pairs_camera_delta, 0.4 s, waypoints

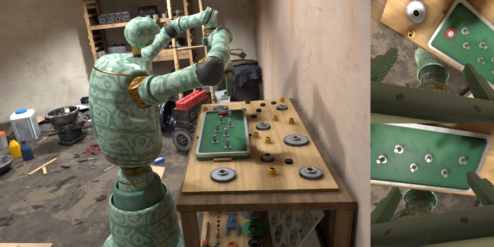R 162 -141 1326, 11 93 36, 22 33 -92, 110. L 141 -322 1617, 11 93 36, 22 33 -92, 110. Base. Camera 617, -11 -93 -36

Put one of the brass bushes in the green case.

R: position x=+0 y=+0 z=+0 | L: position x=+0 y=+0 z=+0 | base forward=+3 left=+1 turn_left=-1.3
